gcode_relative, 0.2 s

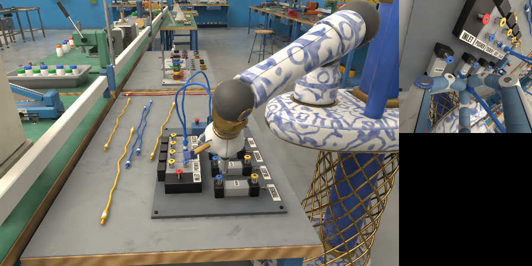R 419 308 932, 0 -60 -80, 0 -80 60, 6, tips 0 -7 129, 11 5 133, -13 5 133. Base. Camera 497 931 1309, -4 -89 -45, -100 4 -1

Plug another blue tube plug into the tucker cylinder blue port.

G91 G1 X2.6 Y1.7 Z-10.2 A0.1 B-0.3 C-0.3 S0.0
